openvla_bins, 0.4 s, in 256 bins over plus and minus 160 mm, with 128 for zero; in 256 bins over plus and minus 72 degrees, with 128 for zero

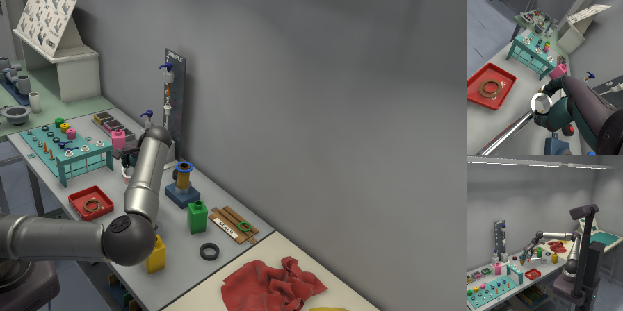R -325 51 1186, -19 76 62, -59 -60 55, 47, tips 16 15 124, 24 78 125, 7 76 125, -10 42 56, -22 42 51. Base. Camera 857, 13 -82 -55

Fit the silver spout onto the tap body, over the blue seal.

166 105 121 120 149 145 86 128 128 128 128 128 128 128 128 128 128 128 128 128 128 128 128 128 128
